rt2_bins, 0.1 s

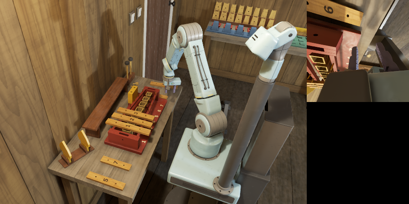R 368 -332 94, 0 1 -100, -87 -49 -1, 40. Base. Camera 59 870 979, 24 -75 -62, -94 -35 5

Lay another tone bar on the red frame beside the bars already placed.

0 133 114 124 128 128 155 113 128 128 128
